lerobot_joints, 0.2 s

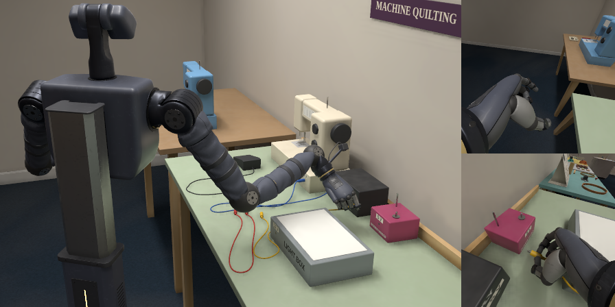R joints 9 29 34 81 -25 -92 114, 348 -719 71, 27 -39 -88, -83 -56 0, 1, tips 18 35 106, 18 56 108, 7 45 62, -10 43 55, -22 42 50. L joints 24 27 -38 125 -8 -101 110, 535 168 193, 54 -31 -79, -50 -87 0, 48, tips 15 -4 124, 15 -89 125, 6 -43 74, -10 -40 66, -21 -39 60. Torso joints 795. Base. Camera -1309 -734 894, 90 24 -36, 25 -97 -1
{"right_j1.pos": 8.6, "right_j2.pos": 29.0, "right_j3.pos": 33.5, "right_j4.pos": 80.8, "right_j5.pos": -25.0, "right_j6.pos": -92.5, "right_j7.pos": 114.2, "right_grip.pos": 1, "right_thumb_x.pos": 17.6, "right_thumb_y.pos": 34.7, "right_thumb_z.pos": 106.0, "right_index_x.pos": 18.5, "right_index_y.pos": 55.8, "right_index_z.pos": 108.4, "right_middle_x.pos": 6.6, "right_middle_y.pos": 45.5, "right_middle_z.pos": 62.1, "right_ring_x.pos": -10.1, "right_ring_y.pos": 42.8, "right_ring_z.pos": 55.5, "right_little_x.pos": -22.1, "right_little_y.pos": 42.3, "right_little_z.pos": 50.4, "left_j1.pos": 24.4, "left_j2.pos": 26.8, "left_j3.pos": -38.5, "left_j4.pos": 125.0, "left_j5.pos": -8.0, "left_j6.pos": -100.6, "left_j7.pos": 110.4, "left_grip.pos": 50, "left_thumb_x.pos": 15.2, "left_thumb_y.pos": -3.6, "left_thumb_z.pos": 124.3, "left_index_x.pos": 14.9, "left_index_y.pos": -89.4, "left_index_z.pos": 125.2, "left_middle_x.pos": 6.5, "left_middle_y.pos": -43.1, "left_middle_z.pos": 74.2, "left_ring_x.pos": -9.6, "left_ring_y.pos": -40.1, "left_ring_z.pos": 65.8, "left_little_x.pos": -21.2, "left_little_y.pos": -38.9, "left_little_z.pos": 59.7, "t1.pos": 795.3, "forward.pos": 0.0, "left.pos": 0.0, "turn_left.pos": 0.0}

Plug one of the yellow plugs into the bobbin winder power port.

{"right_j1.pos": 5.1, "right_j2.pos": 30.6, "right_j3.pos": 37.6, "right_j4.pos": 79.9, "right_j5.pos": -22.8, "right_j6.pos": -90.5, "right_j7.pos": 113.9, "right_grip.pos": 0, "right_thumb_x.pos": 18.6, "right_thumb_y.pos": 44.2, "right_thumb_z.pos": 101.1, "right_index_x.pos": 19.9, "right_index_y.pos": 46.7, "right_index_z.pos": 103.1, "right_middle_x.pos": 6.6, "right_middle_y.pos": 45.5, "right_middle_z.pos": 62.0, "right_ring_x.pos": -10.6, "right_ring_y.pos": 42.3, "right_ring_z.pos": 56.0, "right_little_x.pos": -21.7, "right_little_y.pos": 42.4, "right_little_z.pos": 50.2, "left_j1.pos": 24.4, "left_j2.pos": 26.7, "left_j3.pos": -38.7, "left_j4.pos": 125.0, "left_j5.pos": -8.2, "left_j6.pos": -100.7, "left_j7.pos": 110.5, "left_grip.pos": 50, "left_thumb_x.pos": 14.6, "left_thumb_y.pos": -3.5, "left_thumb_z.pos": 123.6, "left_index_x.pos": 14.9, "left_index_y.pos": -89.5, "left_index_z.pos": 125.2, "left_middle_x.pos": 6.5, "left_middle_y.pos": -43.4, "left_middle_z.pos": 73.4, "left_ring_x.pos": -9.6, "left_ring_y.pos": -40.1, "left_ring_z.pos": 65.4, "left_little_x.pos": -21.0, "left_little_y.pos": -38.9, "left_little_z.pos": 59.8, "t1.pos": 796.1, "forward.pos": -0.2, "left.pos": 0.0, "turn_left.pos": 0.0}
